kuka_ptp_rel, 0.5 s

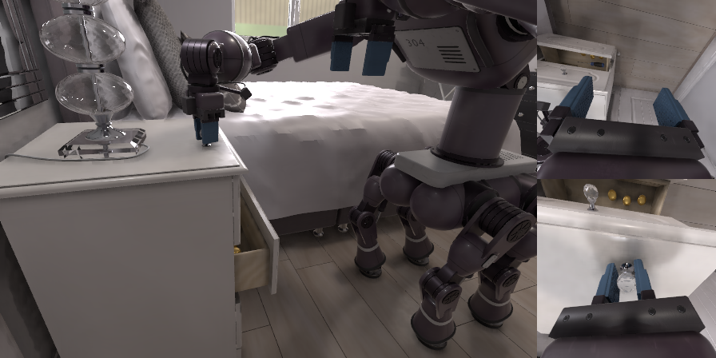R joints 111 45 -59 81 70 -93 39, 826 -70 401, -1 -1 -100, -31 95 -1, 25. L joints 109 66 -43 137 94 -108 94, 577 130 571, 0 0 -100, 0 100 0, 94. Torso joints 12. Camera 895 590 590, -30 -86 -42, -95 31 3

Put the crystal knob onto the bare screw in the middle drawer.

R: PTP_REL {A1 2.80, A2 1.38, A3 0.21, A4 1.81, A5 2.59, A6 -2.44, A7 1.13}
R: GRIP(0.0)
L: PTP_REL {A1 0.08, A2 0.00, A3 0.03, A4 0.04, A5 0.06, A6 -0.04, A7 0.07}
